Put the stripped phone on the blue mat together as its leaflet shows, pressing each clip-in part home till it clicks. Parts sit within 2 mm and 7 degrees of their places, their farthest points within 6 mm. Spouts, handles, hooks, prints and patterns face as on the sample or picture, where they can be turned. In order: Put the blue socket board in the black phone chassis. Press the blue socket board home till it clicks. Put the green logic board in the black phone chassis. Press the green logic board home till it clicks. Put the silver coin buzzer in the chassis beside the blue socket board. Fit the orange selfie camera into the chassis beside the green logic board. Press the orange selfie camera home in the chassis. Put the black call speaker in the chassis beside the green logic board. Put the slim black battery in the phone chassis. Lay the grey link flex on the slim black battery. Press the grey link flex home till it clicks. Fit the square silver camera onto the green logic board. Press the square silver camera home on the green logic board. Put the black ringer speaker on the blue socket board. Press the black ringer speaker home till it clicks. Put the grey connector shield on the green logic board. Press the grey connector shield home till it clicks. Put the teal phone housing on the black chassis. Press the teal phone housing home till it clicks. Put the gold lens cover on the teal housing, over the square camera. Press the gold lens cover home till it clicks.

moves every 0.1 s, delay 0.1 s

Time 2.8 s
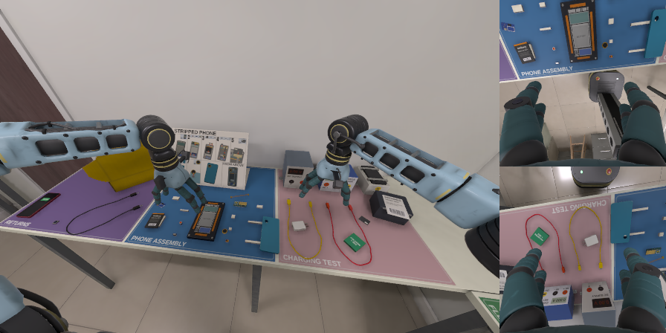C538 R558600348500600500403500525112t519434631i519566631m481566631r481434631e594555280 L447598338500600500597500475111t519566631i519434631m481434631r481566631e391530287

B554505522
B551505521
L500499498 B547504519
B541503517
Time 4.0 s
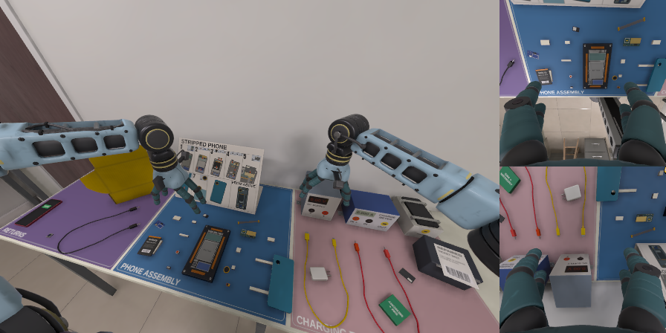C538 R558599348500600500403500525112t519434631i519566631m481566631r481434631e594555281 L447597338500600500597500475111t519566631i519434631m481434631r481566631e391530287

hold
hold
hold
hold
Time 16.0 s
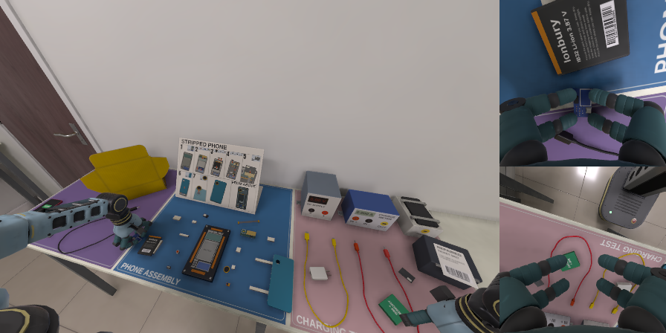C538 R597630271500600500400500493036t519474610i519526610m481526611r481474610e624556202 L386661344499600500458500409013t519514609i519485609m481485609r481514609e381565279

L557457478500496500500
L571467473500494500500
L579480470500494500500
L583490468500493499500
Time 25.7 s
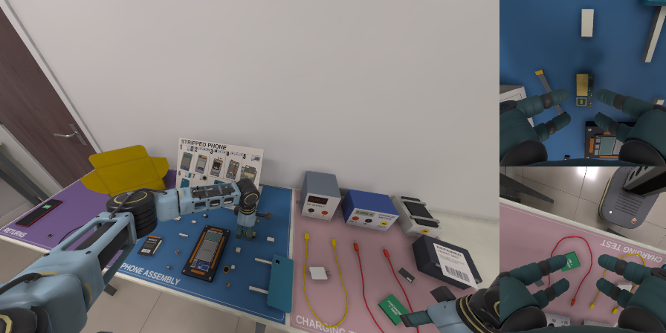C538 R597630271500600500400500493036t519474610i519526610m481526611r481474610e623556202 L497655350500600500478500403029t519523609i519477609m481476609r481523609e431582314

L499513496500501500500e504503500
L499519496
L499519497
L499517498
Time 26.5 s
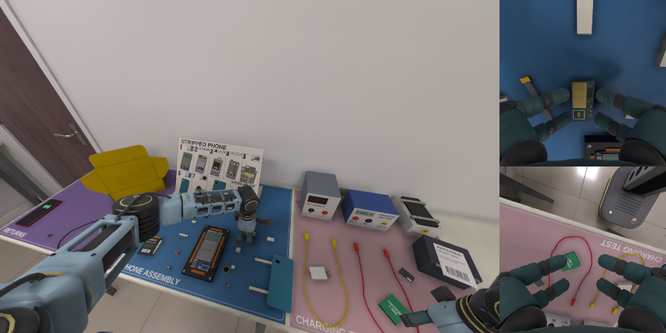C538 R597630271500600500400500493036t519474610i519526610m481526611r481474610e623556202 L497662349500600500477500403029t519523609i519477609m481476609r481523609e433585314

hold
hold
Lt500495500i500505500m500505500r500495500
hold
Lt500495500i500505500m500505500r500495500
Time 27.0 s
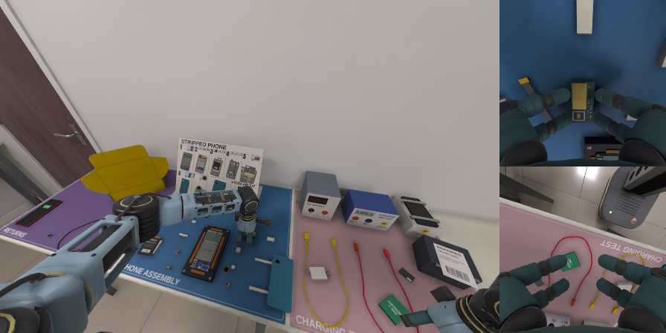C538 R597630271500600500400500493036t519474610i519526610m481526611r481474610e623556202 L497663349500600500477500403025t519520609i519479609m481478609r481521609e433585314

Lt500495500i500505500m500505500r500495500
Lt500495500i500505500m500505500r500495500
Lt500495500i500499500m500505500r500495500
Lt500495500i500499500m500505500r500501500
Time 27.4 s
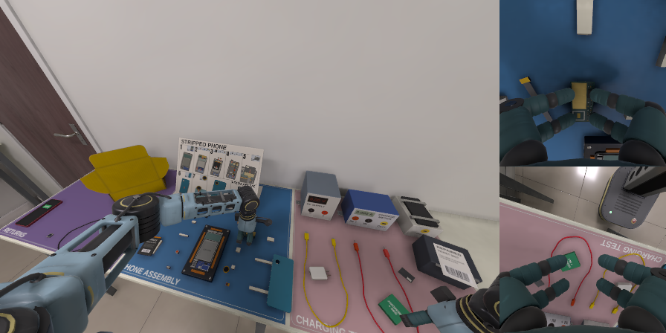C538 R597630271500600500400500493036t519474610i519526610m481526611r481474610e623556202 L497662349500600500477500403016t519515610i519483610m481483610r481516610e433585314

Lt500499499m500506499r500501499
hold
Lm500506499
Lm500506499
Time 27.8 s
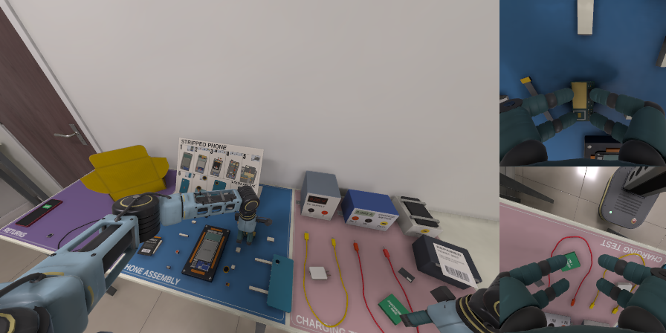C538 R597630271500600500400500493036t519474610i519526610m481526611r481474610e623556202 L497662349500600500477500403018t519516610i519482610m481485610r481518609e433584314

Lm500506499
Lt500499499i500501499m500502498
Lt500497498i500504498m500505496r500496498
Lt500496497i500505497m500506495r500495497
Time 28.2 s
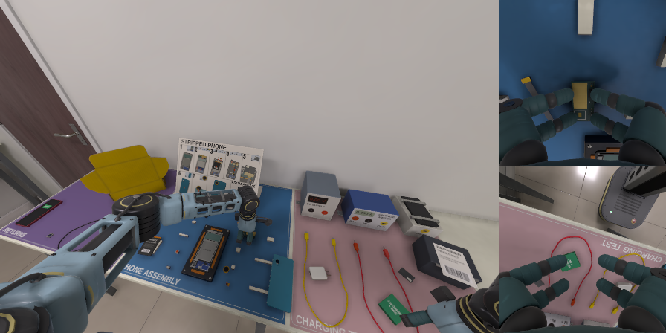C538 R597630271500600500400500493036t519474610i519526610m481526611r481474610e623556202 L497662349500600500477500403017t519516610i519483609m481485610r481518609e433584314

Lm500506496
L498498499
L498493499
L491482498
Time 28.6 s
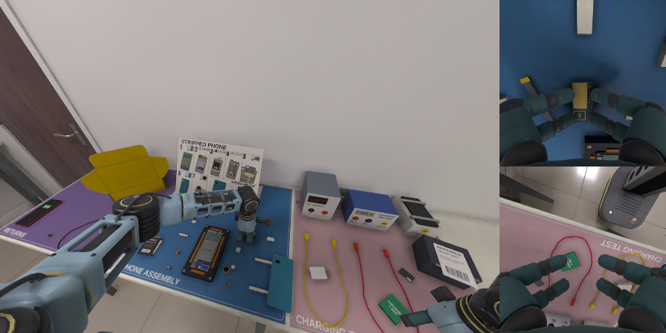C538 R597630271500600500400500493036t519474610i519526610m481526611r481474610e623556202 L497662349500600500477500403017t519516609i519483609m481485610r481518609e432584314

L480467496
L461460494
L442463491
L429475489e436479481
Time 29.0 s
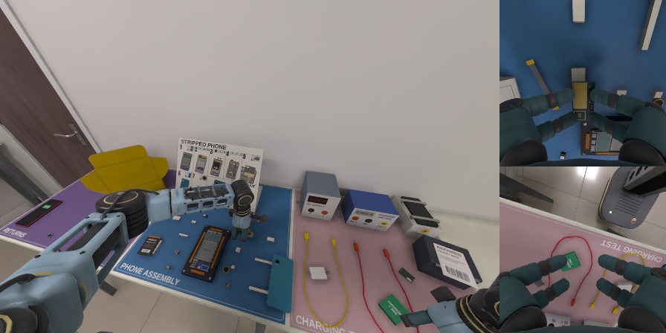C538 R597630271500600500400500493036t519474610i519526610m481526611r481474610e623556201 L488652348500600500477500403017t519516609i519483609m481485610r481518609e421580313

L423489488
L431504489
L447518491
L466525494
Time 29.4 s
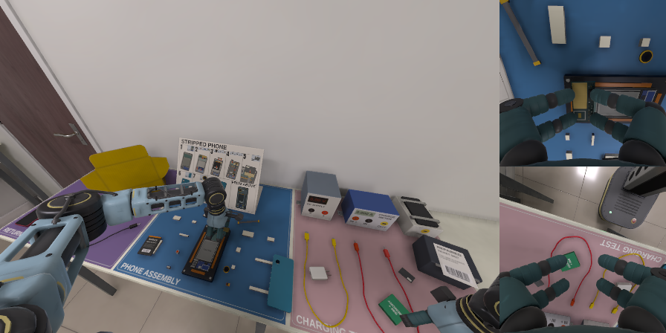C538 R597629271500600500400500493036t519474610i519526610m481526611r481474610e623556202 L468651345500600500477501403017t519516609i519483609m481485610r481518609e405576305

L481524496
L491518498
hold
hold
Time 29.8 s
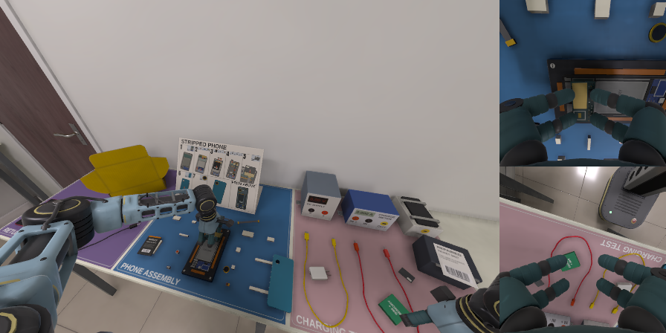C538 R597630271500600500400500493036t519474610i519526610m481526611r481474610e623556202 L463657344500600500477500403017t519516609i519483609m481485610r481518609e403577303

hold
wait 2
L500502499500501500500
L499505499500502499500
L499506499
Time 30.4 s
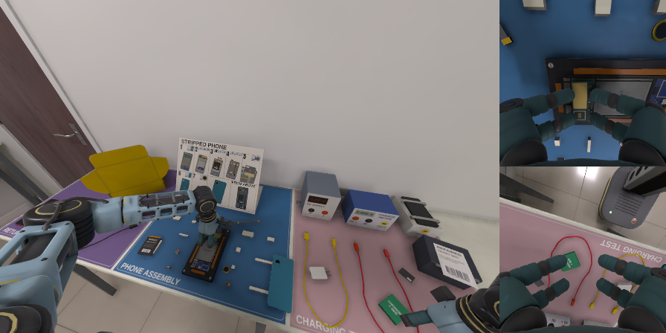C538 R597630271500600500400500493036t519474610i519526610m481526611r481474610e623556202 L463658344500600500476500403017t519516609i519483609m481485610r481518609e403578303

L499505499
L500504500501501500500
hold
hold
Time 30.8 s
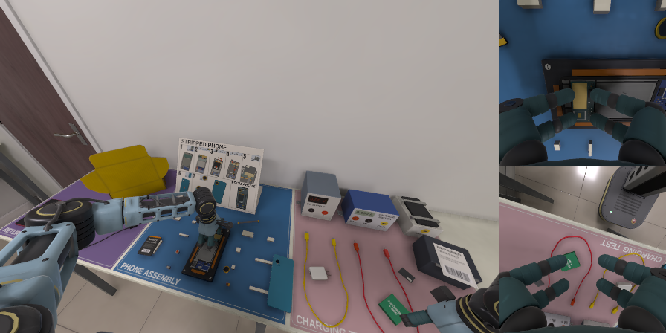C538 R597630271500600500400500493036t519474610i519526610m481526611r481474610e623556202 L463660344500600500475500403017t519516609i519483609m481485610r481518609e403578303

L499501499
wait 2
L499500499t500497498i500503498m500505497r500496498
L499499499t500500499i500500499m500501498r500499499
L499498499t500503500i500497500m500497499r500502500
L499496499t500504500m500495499r500503500
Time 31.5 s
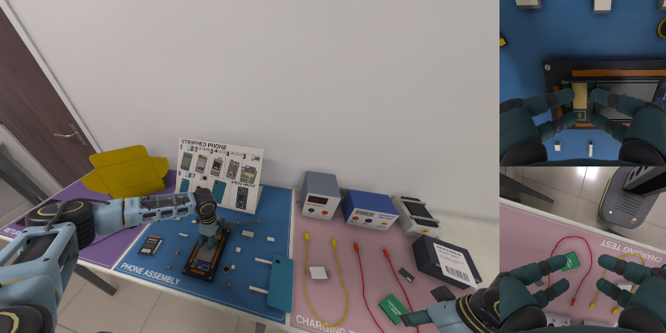C538 R597630272500600500400500493036t519474610i519526610m481526611r481474610e623556202 L463660344500600501475501403017t519516609i519483608m481484609r481518609e403578303

L500493499t500505500i500497501m500494500
L500490499t500502500m500496500
Lm500499500
hold
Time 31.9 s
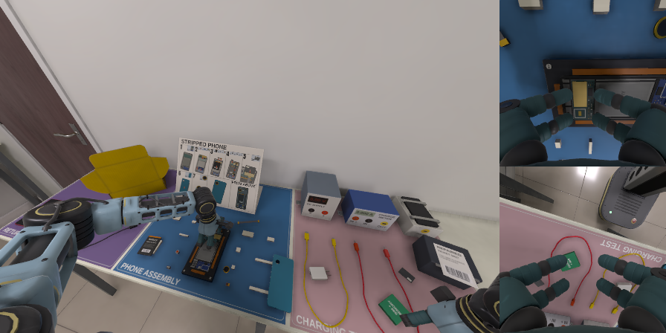C538 R597630271500600500400500493036t519474610i519526610m481526611r481474610e623556202 L463658344500600501475501403024t519521609i519480609m481479609r481520609e402577303

hold
hold
L499500499499499500500t500495500i500505500m500505500r500495500
L499501499499498500500
L499502499t500495500i500505500m500505500r500495500
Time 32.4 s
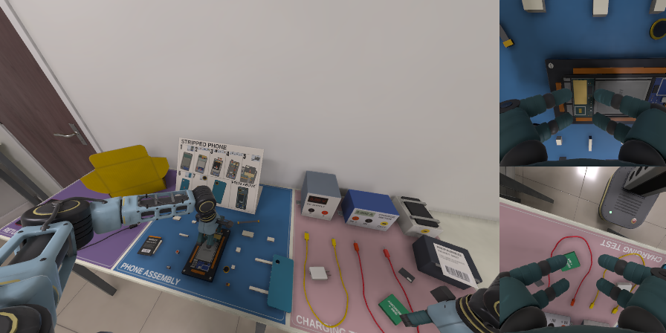C538 R597630271500600500400500493036t519474610i519526610m481526611r481474610e623556202 L463657344500600500475500403020t519518609i519482609m481481609r481518609e402577303

L499502499t500495500i500505500m500505500r500495500
L499502499500499500500t500495500i500505500m500505500r500495500
L499502499t500495500i500505500m500505500r500495500
L499502499t500495500i500505500m500505500r500495500
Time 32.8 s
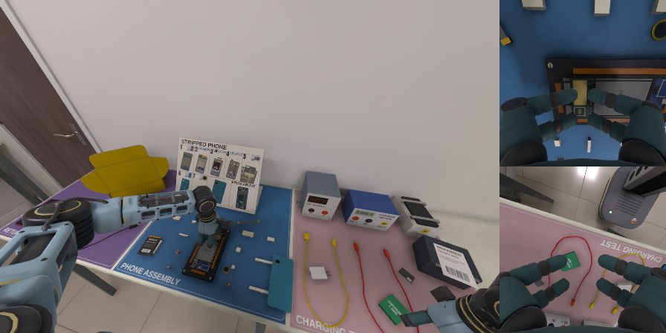C538 R597630271500600500400500493036t519474610i519526610m481526611r481474610e623556202 L462658344500600500477500403008t519512609i519488609m481487609r481513609e403578303

L500502499t500495500i500505500m500505500r500495500
L500502500t500495500i500505500m500505500r500495500
L500503500t500496500i500505500m500505500r500495500
L499505499t500499499i500502499m500502499r500498499
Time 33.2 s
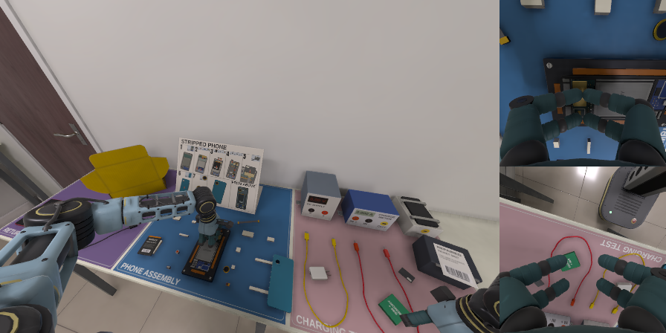C538 R597630271500600500400500493036t519474610i519526610m481526611r481474610e623556202 L463659344500600500477500403000t519506609i519493609m481493609r481507609e403578303

L499507499t500498498i500503497m500503498r500497498
L499509499t500497498i500505497m500504497r500496497
L499512499t500494497i500508495m500507495r500493495
L499516499t500493496i500510494m500509493r500491493
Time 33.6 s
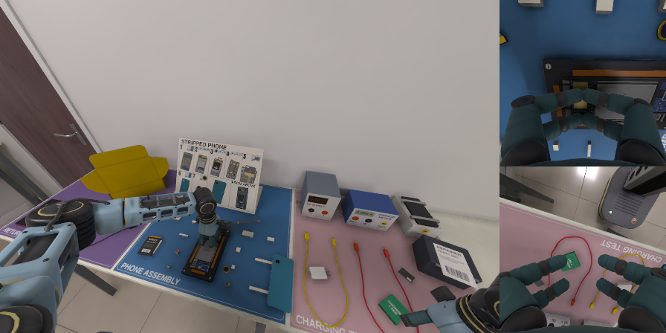C538 R597630272500600500400500493036t519474610i519526610m481526611r481474610e623556202 L463660344500600500477500403000t519505608i519494608m481494609r481506609e403579304

L499519499
L499520499i500509495
L498518499t500495498
L498512499
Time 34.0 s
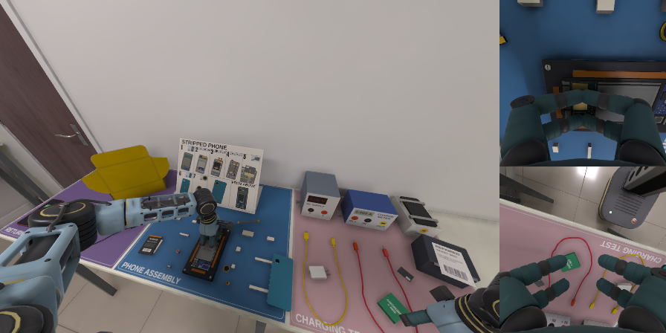C537 R597630272500600501400500493036t519474610i519526610m481526611r481474610e623556204 L463661346501600501477501403000t519504605i519494605m481495606r481505606e403579305

L498505499m500508496
L498499499
L498494499i500509497e499493502
L498491499e498493501
